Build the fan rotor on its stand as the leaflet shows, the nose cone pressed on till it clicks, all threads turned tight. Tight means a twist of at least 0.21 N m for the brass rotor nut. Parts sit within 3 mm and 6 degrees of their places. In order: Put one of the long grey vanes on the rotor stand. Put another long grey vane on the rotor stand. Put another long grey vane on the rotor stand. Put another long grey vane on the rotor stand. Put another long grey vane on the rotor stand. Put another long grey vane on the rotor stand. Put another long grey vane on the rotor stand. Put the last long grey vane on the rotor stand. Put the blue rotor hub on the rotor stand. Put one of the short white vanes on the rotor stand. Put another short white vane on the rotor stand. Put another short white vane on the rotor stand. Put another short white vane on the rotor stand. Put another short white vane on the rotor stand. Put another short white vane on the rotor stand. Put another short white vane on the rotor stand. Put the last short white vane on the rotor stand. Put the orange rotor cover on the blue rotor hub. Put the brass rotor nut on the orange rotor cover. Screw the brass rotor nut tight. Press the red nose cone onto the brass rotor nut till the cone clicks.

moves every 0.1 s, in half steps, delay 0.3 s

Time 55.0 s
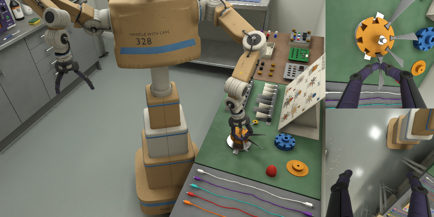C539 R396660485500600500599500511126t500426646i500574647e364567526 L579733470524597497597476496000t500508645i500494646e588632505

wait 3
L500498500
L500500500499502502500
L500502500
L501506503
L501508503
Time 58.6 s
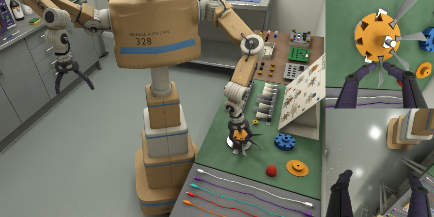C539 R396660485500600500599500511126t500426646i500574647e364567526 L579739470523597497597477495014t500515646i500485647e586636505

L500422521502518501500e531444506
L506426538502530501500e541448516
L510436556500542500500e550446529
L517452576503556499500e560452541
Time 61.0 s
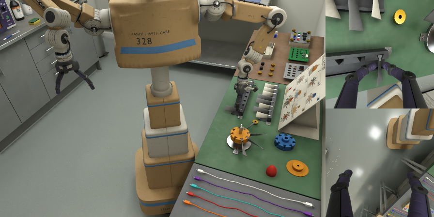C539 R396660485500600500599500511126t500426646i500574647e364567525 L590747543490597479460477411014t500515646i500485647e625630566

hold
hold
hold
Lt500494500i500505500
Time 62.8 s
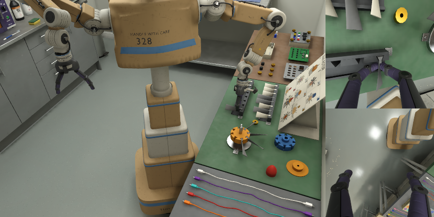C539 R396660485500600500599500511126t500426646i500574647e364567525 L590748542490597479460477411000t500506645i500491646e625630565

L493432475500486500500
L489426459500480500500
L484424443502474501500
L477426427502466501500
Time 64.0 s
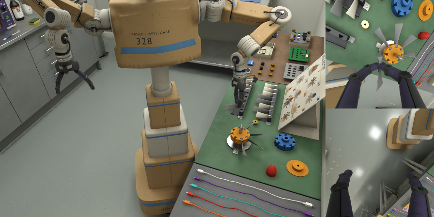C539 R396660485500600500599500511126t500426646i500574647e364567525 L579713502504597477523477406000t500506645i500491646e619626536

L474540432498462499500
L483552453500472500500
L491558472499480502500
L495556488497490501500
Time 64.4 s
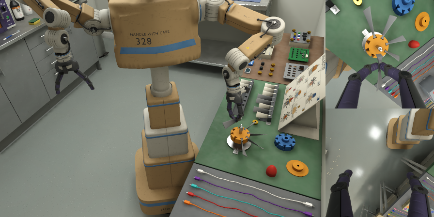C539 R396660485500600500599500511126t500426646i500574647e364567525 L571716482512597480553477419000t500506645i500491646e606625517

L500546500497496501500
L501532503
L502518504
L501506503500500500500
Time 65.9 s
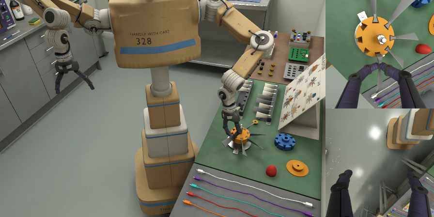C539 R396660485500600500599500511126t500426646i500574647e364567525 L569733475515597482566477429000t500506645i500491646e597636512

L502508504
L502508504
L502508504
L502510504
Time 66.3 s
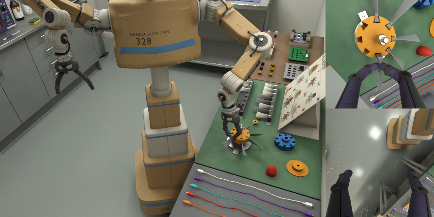C539 R396660485500600500599500511126t500426646i500574647e364567525 L569736475516597483568477430000t500506645i500491646e595637512

L502510504
L501510503
L501510503
L502508504
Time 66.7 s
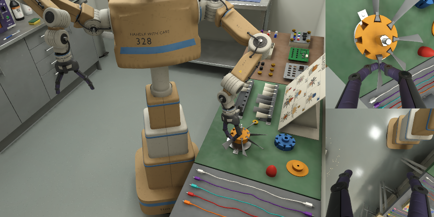C539 R396660485500600500599500511126t500426646i500574647e364567525 L569738475516597483568477430000t500506645i500491646e595639512

L502508504
hold
hold
hold
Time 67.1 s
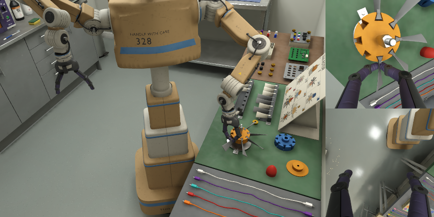C539 R396660485500600500599500511126t500426646i500574647e364567526 L569740475516597483568477430000t500506645i500491646e594640512

Lt500488494i500519490
Lt500500499i500501500
Lt500502500i500498500
Lt500504500i500496500
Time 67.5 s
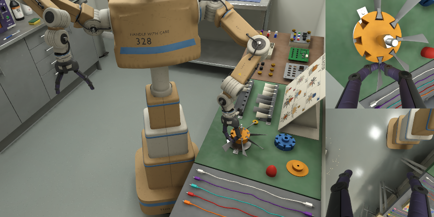C539 R396660485500600500599500511126t500426646i500574647e364567526 L569741475516597483568477430000t500506645i500491646e594640512

Lt500506500i500495500
Lt500507500i500495500
Lt500504500i500497500
hold
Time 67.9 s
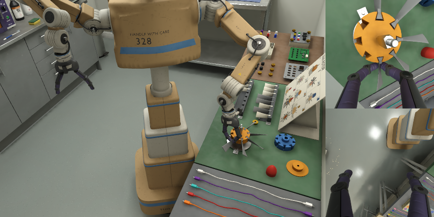C539 R396660485500600500599500511126t500426646i500574647e364567525 L569741475516597483568477430004t500509645i500489646e594640512

L499494502
L498490503t500500501
L498482503
L497472505
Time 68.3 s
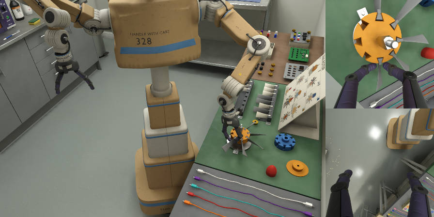C539 R396660485500600500599500511126t500426646i500574647e364567525 L569741475516597483568477430014t500515645i500485646e594640512

L498456508
L499440511500502500500
L506434517500506500500
L519434531500512500500
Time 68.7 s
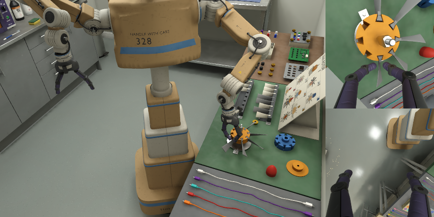C539 R396660485500600500599500511126t500426646i500574647e364567525 L569738475516597483568477430014t500515646i500485646e595639512

L533442544502518501500
L547452559503522499500
L562466574501528498500
L574482588500532500500
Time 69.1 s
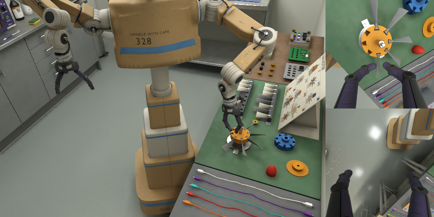C539 R396660485500600500599500511126t500426646i500574647e364567525 L571723480514597481563476426014t500515646i500485646e605630517

L578494594502534501500
L580498598502536501500
L582498599500536500500
L584498600500536500500
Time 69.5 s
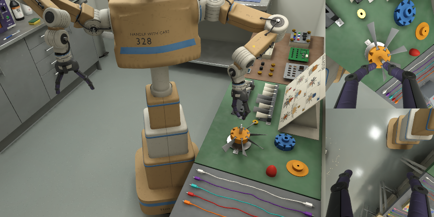C539 R396660485500600500599500511126t500426646i500574647e364567525 L583717494511597479548476416014t500515646i500485646e617626532

L584500600500538500500
L583500597500538500500
L581506596500536500500e482460609
L578514594500536500500e479472582
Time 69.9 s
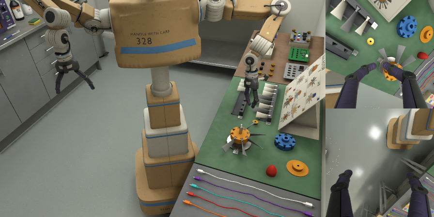C539 R396660485500600500599500511126t500426646i500574647e364567525 L600717515505597478525477406014t500515646i500485646e627619565

L576524593498536499500
L575532591498534499500
L573542587501534498500
L568552582501532498500
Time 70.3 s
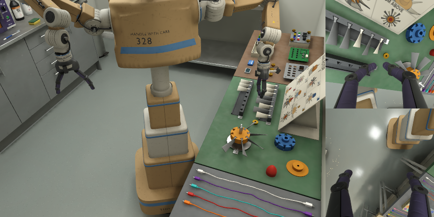C539 R396660485500600500599500511126t500426646i500574647e364567525 L617720536499597477499477403014t500515646i500485646e623610590

L560556573500528500500
L551554561500522500500e517534441
L538550547499518497500e515542428
L525546533499514497500
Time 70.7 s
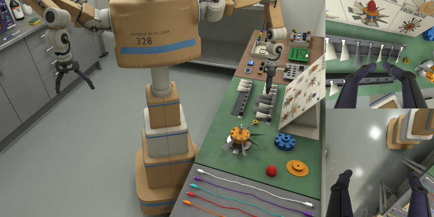C539 R396660485500600500599500511126t500426646i500574647e364567525 L634731557493597478472477407014t500515646i500485646e624612588

L514540515499508497500
L503534502
L497528498e496538479
L497520498e496526491
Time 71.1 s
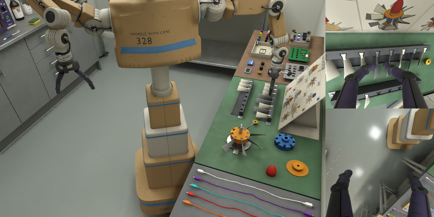C539 R396660485500600500599500511126t500426646i500574647e364567525 L641741566490597479461477411014t500515646i500485646e626619577

L497516498e496518495
L498510496
Li500500501
L499500502500502500500
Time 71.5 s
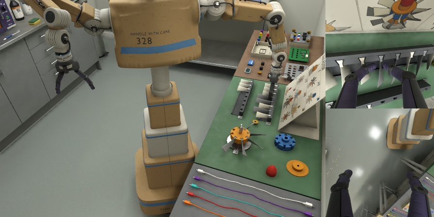C539 R396660485500600500599500511126t500426646i500574647e364567525 L642748566490597479460477411014t500515646i500485646e625629571

Li500498501
Li500498501
hold
Lt500494500i500504501
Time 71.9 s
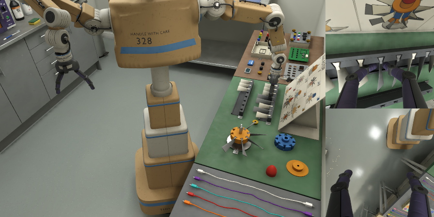C539 R396660485500600500599500511126t500426646i500574647e364567525 L642749565491597480460478411012t500515646i500486646e625630570

Li500505500
Lt500494500i500506500
Lt500494499i500507499
L497494501t500498499i500504499
L497490501t500490495i500514493
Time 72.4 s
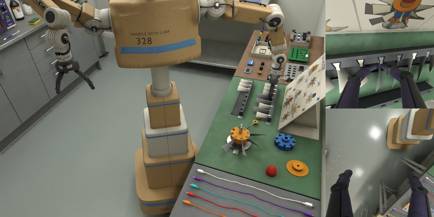C539 R396660485500600500599500511126t500426646i500574647e364567525 L642750565490597480459478411003t500510647i500490647e625630570

L499482502t500481490i500527484
L499472502t500475485i500535476
L496462500500498500500
L493454496
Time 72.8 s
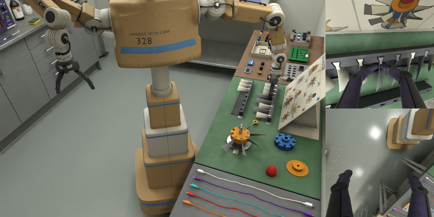C539 R396660485500600500599500511126t500426646i500574647e364567525 L642748565490597480459477412000t500509646i500492647e625629571

Re501500498 L483450486500498500500e500444532
L469454473499496502500
L454458456500494500500
L440470436499492502500
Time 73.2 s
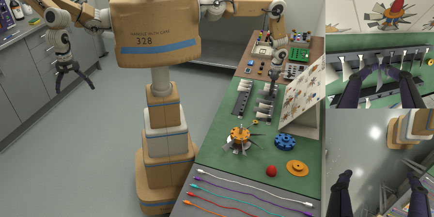C539 R396660485500600500599500511126t500426646i500574647e364567525 L641741564491597479460477411000t500507645i500492646e626620576

L425478425499490502500
L414486417499488502500
L410490412500488500500
L405492407499488502500
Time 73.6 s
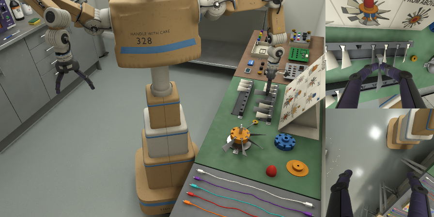C539 R396660485500600500599500511126t500426646i500574647e364567525 L630733553492597479465477409000t500507645i500492646e626611580

L405492407499486502500
L407490408499486502500
L407490408500488500500
L407492408500488500500
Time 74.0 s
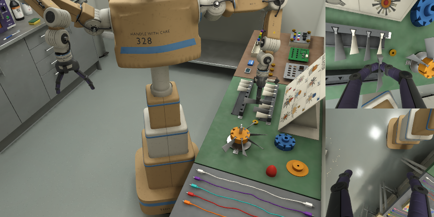C539 R396660485500600500599500511126t500426646i500574647e364567525 L611732533493597478474477406000t500507645i500492646e626614577

L407492408500486500500
L406492410499486502500e470554391
L410494412500488500500e459548385
L419496420500488500500
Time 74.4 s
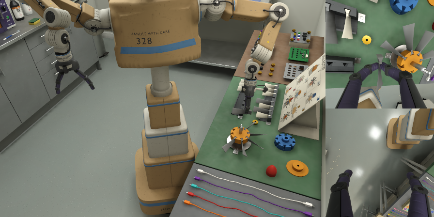C539 R396660485500600500599500511126t500426646i500574647e364567525 L591730513495597477483477404000t500507645i500492646e626626563

L431502436500490500500
L444508448500492500500
L462510462500494500500
L477512480500496500500
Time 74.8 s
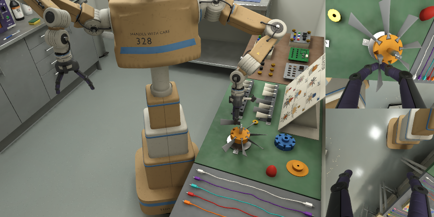C539 R396660485500600500599500511126t500426646i500574647e364567525 L571730492497597476493476403000t500507645i500492646e615638536

L487512490
L497510498
hold
L501500503
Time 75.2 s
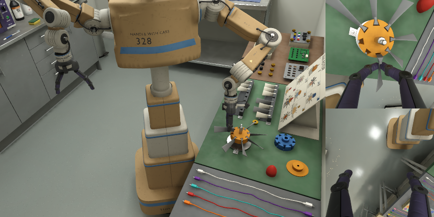C539 R396660485500600500599500511126t500426646i500574647e364567525 L565733486498597477496477403000t500507645i500492646e610641529

hold
hold
hold
hold
hold
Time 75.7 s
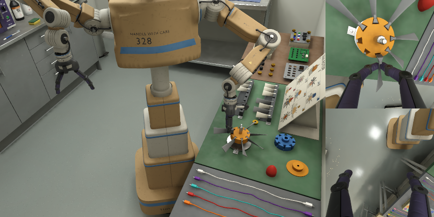C539 R396660485500600500599500511126t500426646i500574647e364567525 L565734486498597476496476403000t500507645i500492646e609642529

hold
L499498502501496498500
L500500500504490498500
L498500499505490498500
L499500502503494499500
L499502502
L501506503
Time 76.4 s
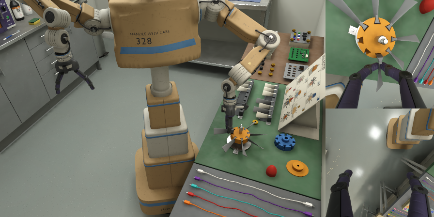C539 R396660485500600500599500511126t500426646i500574647e364567525 L565734486499598478500478402000t500507645i500492646e608643528

L501508503
L502510501
L503510502
L501508503
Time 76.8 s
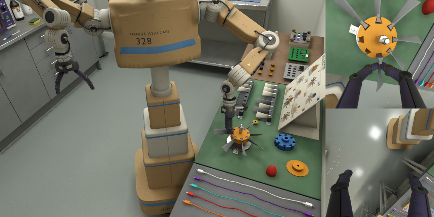C539 R396660485500600500599500511126t500426646i500574647e364567525 L565736486500598479502479402000t500507645i500492646e607644527

L501508503
L502510501t500477487i500535476
L502510501
L501508503
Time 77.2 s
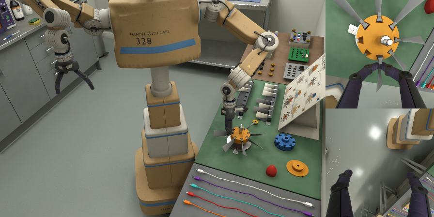C539 R396660485500600500599500511126t500426646i500574647e364567525 L565738486500598479501479402000t500507645i500492646e607645527

L501508503
L501506503
hold
hold
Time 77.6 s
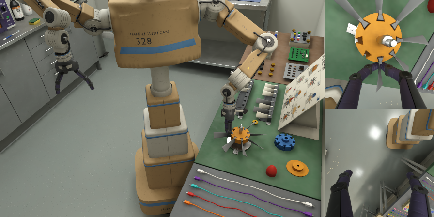C539 R396660485500600500599500511126t500426646i500574647e364567525 L565741486500598479501479402000t500507645i500492646e606646527

Lt500478488i500534478
Lt500489495i500518491
Lt500501500i500500501
Lt500502500i500498500
Lt500504500i500496500
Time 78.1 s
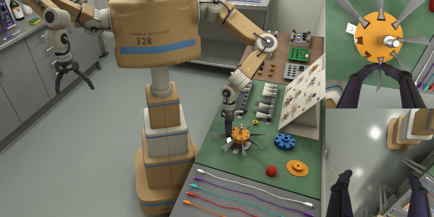C539 R396660485500600500599500511126t500426646i500574647e364567525 L565741486500598479501479402000t500507645i500492646e606646527

L502498501t500505499i500494499
Lt500506500
Lt500503500
hold
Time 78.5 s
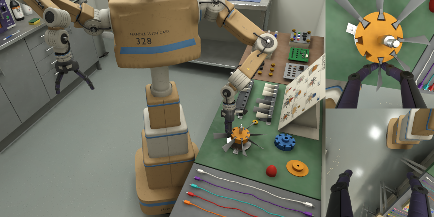C539 R396660485500600500599500511126t500426646i500574647e364567525 L565741486500598479501479402005t500511646i500489647e606646527

L501496503
L500490504
L500480504
L501470507
L507462513500502500500
